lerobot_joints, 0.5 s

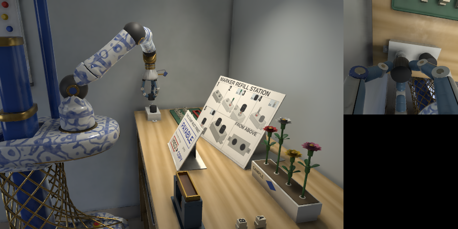R joints -5 48 63 92 -46 69 -171, 412 354 121, 1 0 -100, -35 -94 0, 31, tips 0 -24 146, 22 12 146, -19 11 146. Torso joints 493. Base. Camera 267 -1120 488, 17 93 -31, 98 -18 0
{"j1.pos": -5.2, "j2.pos": 48.3, "j3.pos": 63.0, "j4.pos": 91.7, "j5.pos": -46.0, "j6.pos": 69.0, "j7.pos": -171.4, "grip.pos": 22, "thumb_x.pos": 0.0, "thumb_y.pos": -23.8, "thumb_z.pos": 146.0, "index_x.pos": 21.9, "index_y.pos": 12.3, "index_z.pos": 146.3, "middle_x.pos": -19.2, "middle_y.pos": 11.3, "middle_z.pos": 145.9, "t1.pos": 492.6, "forward.pos": 0.0, "left.pos": 0.0, "turn_left.pos": 0.0}

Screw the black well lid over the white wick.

{"j1.pos": -5.7, "j2.pos": 49.3, "j3.pos": 61.9, "j4.pos": 92.3, "j5.pos": -47.0, "j6.pos": 67.4, "j7.pos": -170.8, "grip.pos": 12, "thumb_x.pos": 0.0, "thumb_y.pos": -7.0, "thumb_z.pos": 138.2, "index_x.pos": -0.1, "index_y.pos": -0.7, "index_z.pos": 134.3, "middle_x.pos": 0.5, "middle_y.pos": -0.7, "middle_z.pos": 135.2, "t1.pos": 492.6, "forward.pos": 0.0, "left.pos": 0.2, "turn_left.pos": 0.0}
